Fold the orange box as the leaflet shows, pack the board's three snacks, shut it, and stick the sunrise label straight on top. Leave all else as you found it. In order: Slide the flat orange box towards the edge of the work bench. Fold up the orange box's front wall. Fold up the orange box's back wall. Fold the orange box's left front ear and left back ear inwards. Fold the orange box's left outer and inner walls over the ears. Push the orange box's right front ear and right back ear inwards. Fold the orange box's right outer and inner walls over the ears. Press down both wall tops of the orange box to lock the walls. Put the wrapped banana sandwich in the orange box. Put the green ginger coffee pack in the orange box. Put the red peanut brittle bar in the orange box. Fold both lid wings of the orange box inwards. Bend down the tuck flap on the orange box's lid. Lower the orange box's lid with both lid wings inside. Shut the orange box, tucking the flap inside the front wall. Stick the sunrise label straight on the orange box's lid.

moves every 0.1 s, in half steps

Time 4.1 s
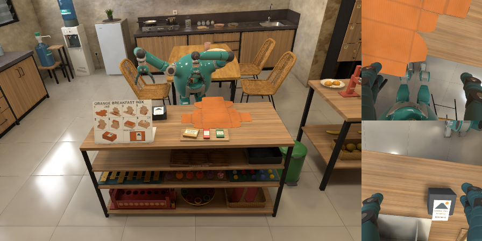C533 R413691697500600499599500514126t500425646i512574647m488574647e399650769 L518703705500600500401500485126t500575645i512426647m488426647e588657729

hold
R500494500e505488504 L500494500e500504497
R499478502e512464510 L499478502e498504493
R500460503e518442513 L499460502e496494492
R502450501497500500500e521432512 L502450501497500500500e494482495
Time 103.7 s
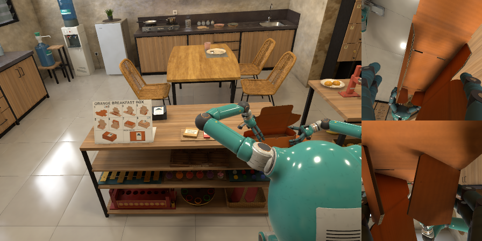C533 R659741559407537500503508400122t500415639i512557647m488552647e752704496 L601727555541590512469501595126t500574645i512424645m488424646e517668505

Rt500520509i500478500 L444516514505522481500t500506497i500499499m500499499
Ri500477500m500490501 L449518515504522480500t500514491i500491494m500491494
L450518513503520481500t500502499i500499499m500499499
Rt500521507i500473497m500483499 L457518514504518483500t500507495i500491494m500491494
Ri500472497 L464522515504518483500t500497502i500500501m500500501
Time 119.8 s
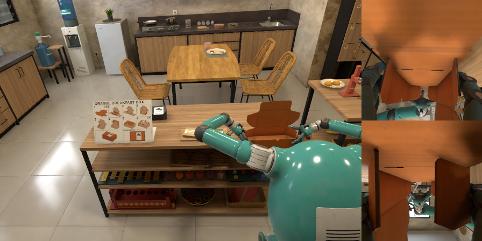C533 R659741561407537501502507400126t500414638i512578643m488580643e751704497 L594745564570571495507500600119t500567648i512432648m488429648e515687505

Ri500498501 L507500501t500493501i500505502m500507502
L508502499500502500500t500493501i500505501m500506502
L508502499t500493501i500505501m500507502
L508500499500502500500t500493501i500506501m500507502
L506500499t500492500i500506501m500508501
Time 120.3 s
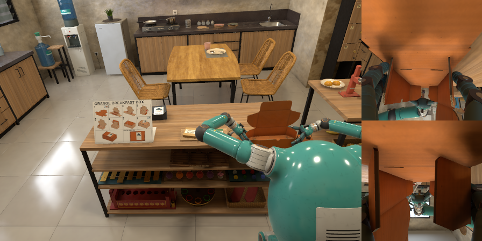C533 R659741561407537501501507400126t500414638i512578644m488580643e751704497 L596745564570571494509500600106t500560649i512439650m488434649e516687506

Ri500498501 Lt500492500i500506500m500508501
Lt500491500i500506500m500508500
Lt500490500i500506500m500509500
Lt500490500i500506500m500510500
Lt500490499i500506499m500510500
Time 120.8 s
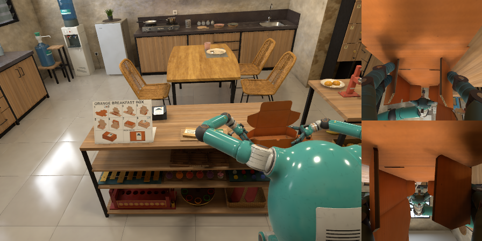C533 R659741561407537501502507400126t500415639i512577644m488579643e751704497 L596746564570571494509500600089t500551648i512448650m488442649e517688506

Rt500501501i500497502 Lt500490499i500506499m500510500
Rt500502501m500498501 L502498501t500490499i500506499m500510500
Ri500496502m500497501 Lt500494499i500503499m500508499
Rt500503502i500494502m500496502 Lt500499499i500499499m500505499
Lt500502499i500497499m500502499
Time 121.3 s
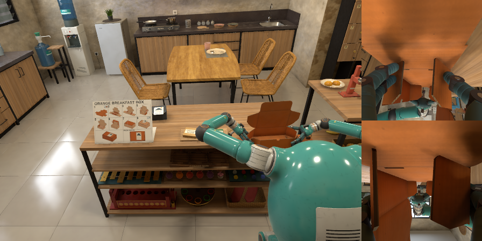C533 R659741561407537501502507400126t500416640i512576645m488577644e751704497 L596745564570571494509500600077t500545647i512454649m488449648e517688506

Rt500506504i500492504m500495503 Lt500500499i500498498m500502499
Rt500508505i500491505m500492504 Lt500498499i500500498m500503499
Rt500509504i500490504m500491504 Li500502499m500504499
Rt500508504i500490503m500492504 Lt500496500i500503500m500505500
Lt500496500i500503500m500505500
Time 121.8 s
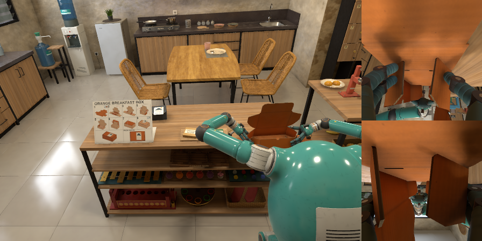C533 R659741561407537501502507400126t500421643i512573647m488571647e751704497 L596745564570571494509500600077t500546646i512453647m488451646e517688506

Rt500504502i500494502m500497502 Lt500496500i500503500
Rt500503502i500496502m500498501 L500502500t500496500m500505500
Rt500502501i500497501m500499500 Lt500495500i500503500m500506500
Rt500501501i500498501 L501502498t500497500i500501500m500503500
Rt500501500i500499500m500499500 L502504494500498500500t500500499i500499500m500499500
Rt500499500i500500501m500501500 L505506491500496500500t500501500i500498500
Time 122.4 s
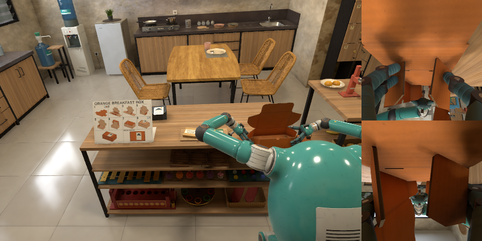C533 R659741561407537501502507400126t500419642i512574646m488573647e751704497 L597745563571571494508500600074t500545646i512457647m488452646e516687506

Rt500499499i500501500m500502499 L506506489500496500500t500502500i500496500m500497500
Rt500497499i500502499m500503499 L509506492t500499500i500498500m500499500
Rt500496497i500506497m500506497 L511506493t500500501i500498500m500498500
Rt500490493i500513491m500513491 L514504496t500500501i500497500m500498500
Rt500491493i500513490m500514490 L514504499
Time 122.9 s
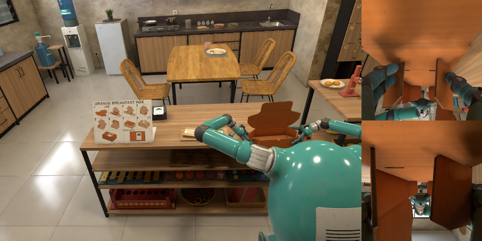C533 R659741561407537501502507400126t500415640i512580644m488580643e751704497 L598746562571571496506499600080t500548646i512454647m488448646e515687505

Rt500494494i500511491m500512490 L513502500t500497500i500502500m500504501
Ri500503498m500508493 L510502500500502500500t500493500i500506500m500508501
Rt500499498i500499501m500499500 L510502500
Rt500504503i500497502m500497502 L510500500500502500500
Rt500505504m500497502 L510500500
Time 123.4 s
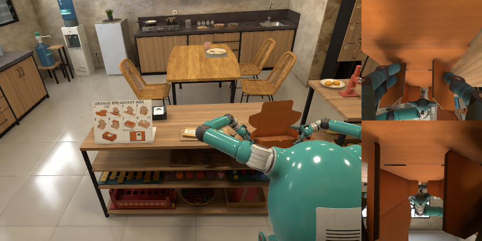C533 R659741561407537501502507400126t500407633i512590636m488591635e751704497 L601747562571571495507499600075t500545646i512457647m488450647e517688506

L510500500498502499500
Rm500497502 L511500499498504499500i500501500m500505500
Rt500501501i500498501 L511500499
Rm500496502 L511500499500502500500
Lt500498500
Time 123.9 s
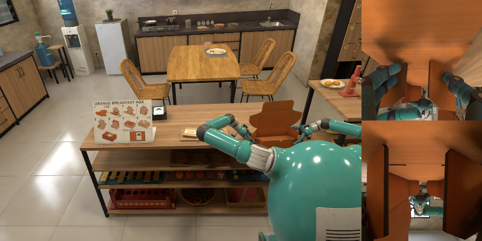C533 R660741561407537501502507400126t500410636i512588637m488590636e751704496 L602747562570571494509500600072t500544646i512458647m488452647e518688507

hold
hold
L513500497
L518498497
L524498496
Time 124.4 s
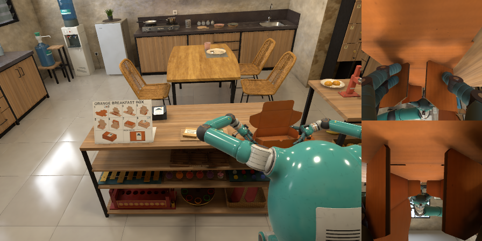C533 R660741561407537501501507400126t500410635i512588637m488589636e751704496 L603746562570571494509500600069t500542646i512458647m488453647e518688508

L524498496
L524498496500500500500
L525496495
L528496495500500497500
L531496494500500497500e509494508
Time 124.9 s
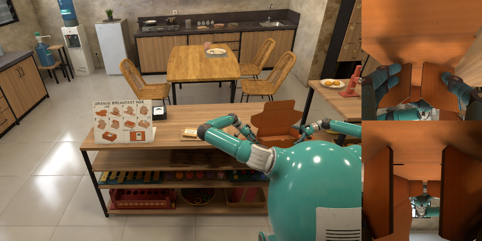C533 R661741561407537502501507400126t500408634i512589636m488589636e752704496 L606746561570571495508500600069t500542646i512458647m488453647e519688509

L531494494500500497500
L534494494500500497500
L534496494500500497500t500494500i500506500m500507500
L535494495
Lt500492499i500507499m500509500
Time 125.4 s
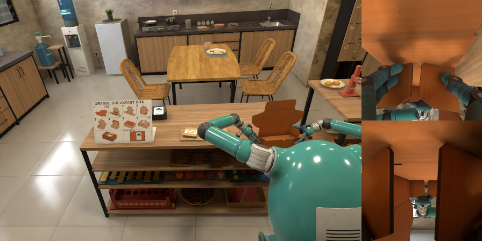C533 R662741561407537502500507400126t500405632i512589636m488589636e752704495 L609746561570572496505500600067t500541645i512462647m488452646e520686509

L529496496500502497500t500491499i500506499m500511500
Lt500490499i500505499m500513500
Lt500489499i500505500m500514500
L525496495t500488499i500504500m500516500
L517498496501504496500t500487499i500504500m500517500
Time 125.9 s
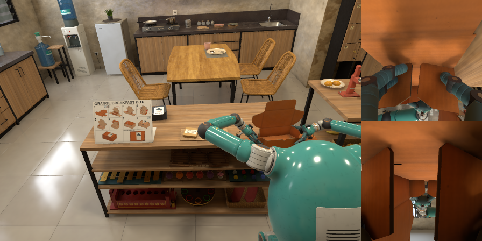C533 R662741561407536502501507400126t500405632i512589636m488589636e752704495 L609746561569572496505500600062t500540645i512469646m488452646e520686509

L507500495501506496500t500485498i500504499m500518499
L500502497500508497500
L497502497500508497500t500484497i500504499m500520499
L497504497500506497500t500484497i500505499m500520498
L497504497498506499500t500485497i500507499m500520498
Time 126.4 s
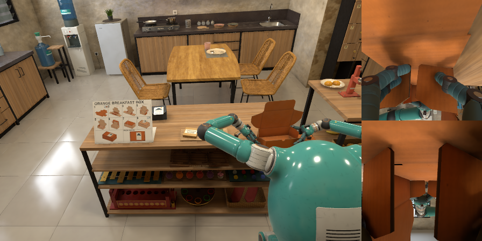C533 R660741561407536501501507400126t500407633i512589636m488589636e751704496 L607746560570571494509500600047t500530644i512474645m488458646e519687509

L497502500500506500500t500492499i500504500m500515499
L497502500t500501501i500498501m500508500
L500500500501502498500t500507502i500493501m500503500
Li500494501
hold
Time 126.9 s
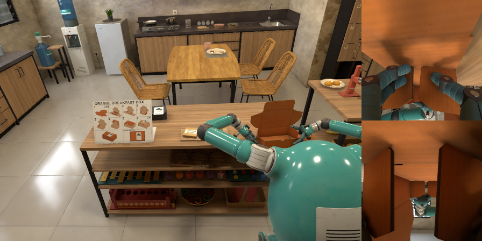C533 R660741561407537502501507400126t500407633i512589636m488589636e751704496 L605746560570571491512500599036t500523643i512474645m488467646e519688508

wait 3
L504500501
hold
hold
Rm500498502 Li500499500
Lt500505502i500498501
Lt500496502i500507501m500499501
Rt500504503m500496503 Lt500499501i500503500m500503500
Lt500498500m500504500
Ri500499501
hold
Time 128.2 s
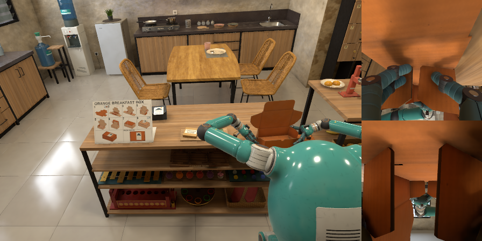C533 R660742561407537502501507400126t500407633i512589636m488590635e751704496 L605746560570571491512500599037t500525644i512475646m488466647e519688508

hold
Rt500502502m500498502
Rt500501500i500499500m500501500 Lt500502501i500498501
Rt500499499i500501499m500502499 Lt500505501i500496501m500504500
Rt500498498i500503498m500502499 Lt500506501i500495500
Rt500497497i500505497m500503498 Lt500507501i500497500m500504500
Rt500498498i500504498 Lt500506501i500498500
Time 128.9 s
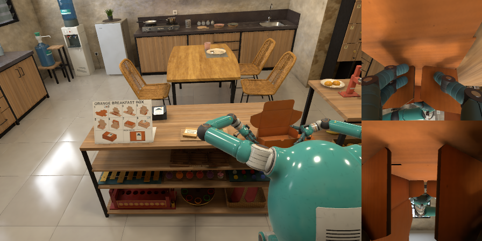C533 R659741561407537501501507400126t500402629i512592634m488594634e751704496 L605747560570571491512500599043t500530645i512471646m488469647e519688508

Rt500499499 Lt500505501
Rm500502499 Lt500504501m500502500
Rm500503499
Rm500503499
L506498499
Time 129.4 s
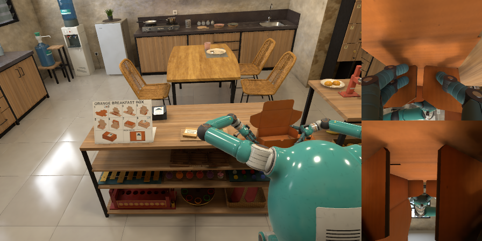C533 R659741561407537501501507400126t500401628i512594633m488598631e751704496 L605747560570571491512500599045t500533646i512470647m488471647e519688509

Rt500501501 L511498499500498500500t500501500
Rm500498501 L517498498
Rm500497501 L520500498500498500500
Rt500501502m500496502 L518500497500496500500m500499500
Rt500502502 L518498497t500501500
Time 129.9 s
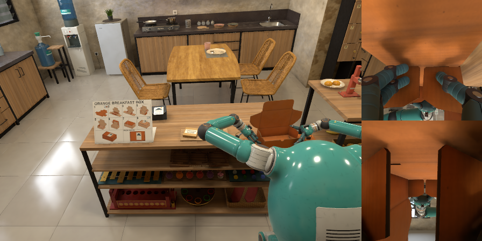C533 R659741561407537501501507400126t500401628i512594633m488595633e751704496 L608747559570571493510500599044t500532646i512470647m488472646e520688509

L515498497501498498500t500500499m500498500
Lt500500499m500497501
Lt500500501
Rt500502502 Lt500500501
hold
Rm500501500 L513498500500498500500t500497499i500503499m500503499
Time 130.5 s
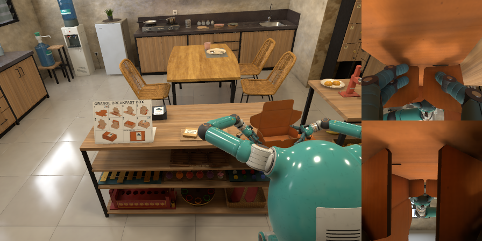C533 R659741561407537501502507400126t500401629i512594633m488595633e751704496 L610747559570571494509500600043t500531646i512470647m488471647e520688509

Rt500503502 L530496499500494500500t500488497i500510498m500510498
Rm500501500 L545494499500492500500t500479494i500517496m500517496
L550492500500492500500t500475491i500521494m500522494
Rm500498501 L548494501500492503500t500482494i500516496m500515496
L547496500501494506500t500497500i500504500m500504500
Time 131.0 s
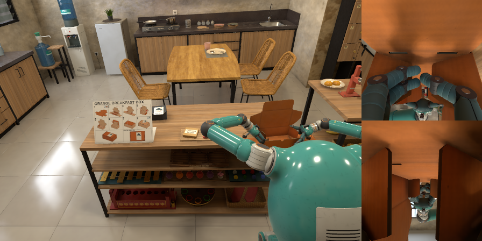C533 R659742561407537501501507400126t500403630i512594633m488598632e751704496 L620745559570572498503500600000t500506637i512490642m488491641e524686513

Rt500501501m500497502 L538494501t500508505i500495503m500494503
L520496501500498503500t500513506i500490504m500490504
Lt500512505i500491503m500490503
Rt500501500 Lt500509503i500493502m500492502
Lt500508502i500494501m500493501
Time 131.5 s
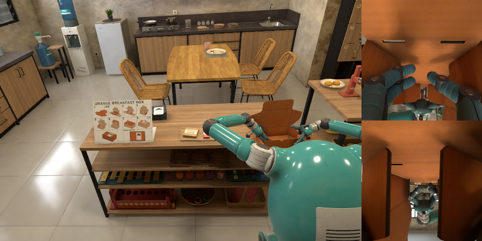C533 R659741561407537501501507400126t500403630i512594633m488596633e751704497 L624745559568573499501500600018t500517644i512482646m488482645e527685515

hold
Rt500499500 Lt500504501m500496501
Lt500503500i500498500
Rt500499500i500501500m500499501 Li500498500
R500504500496500499500 Lt500502500m500498500
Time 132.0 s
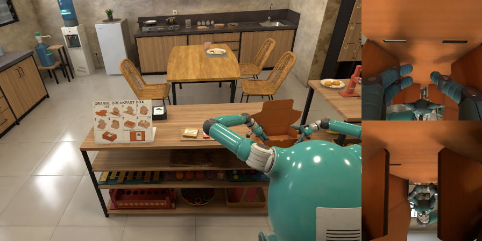C533 R659742561407537501502507400126t500401629i512595633m488596633e751704497 L625745559568573499501500600029t500523645i512477646m488478646e527685515

R501508498488500498500m500500501
R500510497483500499500t500499500i500501500m500501500
R500512497483500499500t500499499i500502499m500501499 Lt500502500
R500512497483500499500t500498499i500503498m500502499
R501512498483500499500t500499499i500503498m500502499 Li500499500
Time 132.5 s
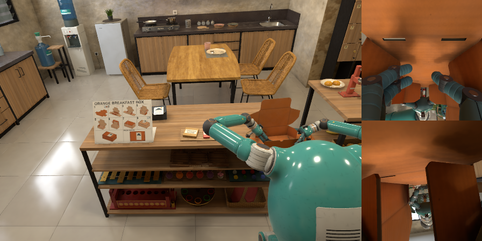C533 R659744560408538496501493400126t500400627i512597632m488598631e749704498 L624745559568573499501500600031t500525645i512476646m488477646e527685515

R500508497488498498500t500499499i500503498m500502499
Rt500500499
Rt500500499m500502499 Lt500499500i500501500
R500502500499500502500t500503502i500499501m500499501 Lt500498500m500501500
Rt500505504i500497502m500497503
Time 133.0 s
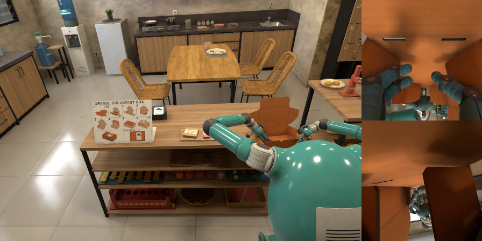C533 R660745560408538494502488401126t500399626i512600631m488602629e748705499 L624745559568573500501500600030t500524645i512476646m488477646e527685515

R499500502m500494504 Lm500500501
Rt500503502m500496503 Lm500499500
Rt500502502i500498501m500496503 Lt500501500
Rt500502502i500498501m500498501 Li500499500
R498500499501500496500 Lm500498500
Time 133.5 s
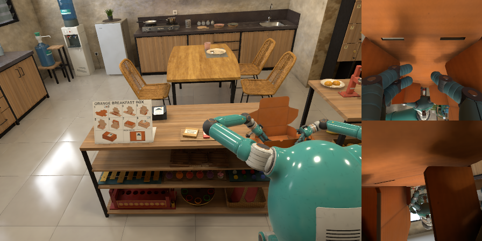C533 R659745560408538494502488401126t500402629i512596633m488599631e748705499 L624745559568573499501500600030t500524645i512477646m488477646e527685515

R500502500501500493500t500503502i500499501m500498501
R501502498499500492500i500499501m500498502
R503502500500500490500 Lt500501500
R502502501500500490500m500497502
R502502501500500490500i500499500 L497500500
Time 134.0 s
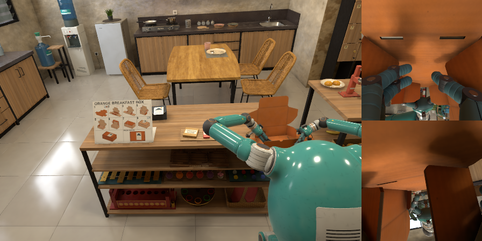C533 R660746560411546494501488401126t500404630i512594634m488597632e749702500 L624745559568573499501500600032t500525645i512476646m488476646e527685515

L472500500498502499500
Rt500501501 L436498499500504497500
L416494498500506497500
Rt500501502i500499501 L413492495501508498500m500500501
Rm500499501 L416488485502516501500t500505501i500495501m500494501e463484464
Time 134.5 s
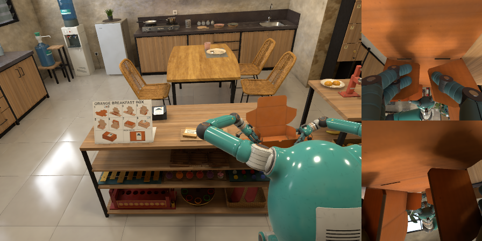C533 R660746560412547494500488401126t500405631i512593635m488596633e749701500 L606743558569572496506500600032t500525645i512476646m488476647e518685508

Rt500501501m500498501 L422484469502526507500t500520502i500480502m500480502
Rt500504503i500498501m500497502 L425478453504538511500t500531501i500469501m500469500
L426474442504546514500t500529499i500471499m500472499
Rt500503502 L428470440503548515500m500482498
Rt500503502i500497501m500495502 L430470440503546515500t500508499
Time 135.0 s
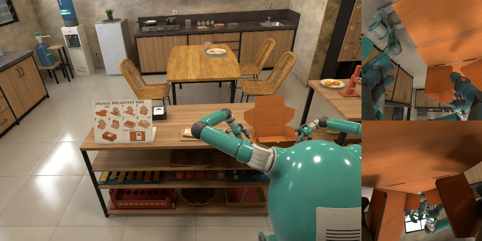C533 R660746560412547494501488401126t500408634i512591636m488594634e749700500 L587737545557579477539499592094t500556646i512445647m488445647e511678500

Ri500497501 L454480459502532510500
Rt500503502m500496502 L482492485i500499500
Rt500504502i500498501
Rt500504503i500498502m500497502
Rt500504503i500497502m500496503
